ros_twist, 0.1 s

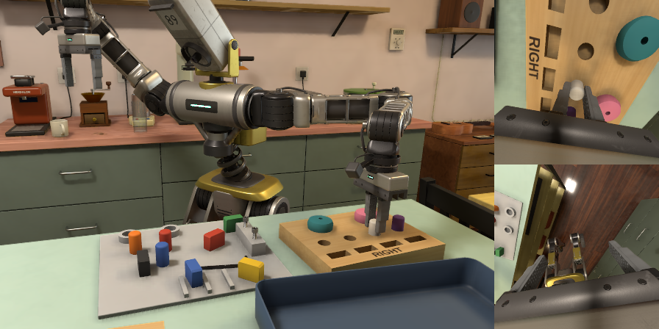R 358 -186 324, 0 0 -100, 0 -100 0, 110. L 193 545 58, 0 0 -100, -55 -83 0, 23. Base. Camera 1003 766 408, -80 -54 -27, -56 83 1

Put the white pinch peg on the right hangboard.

right_twist: {linear: {x: 0.000, y: 0.000, z: 0.000}, angular: {x: 0.00, y: 0.00, z: 0.00}}
right_gripper: {position: 0.110}
left_twist: {linear: {x: 0.000, y: 0.000, z: 0.000}, angular: {x: 0.00, y: 0.00, z: 0.00}}
left_gripper: {position: 0.037}
cmd_vel: {linear: {x: 0.000, y: 0.000}, angular: {z: 0.00}}
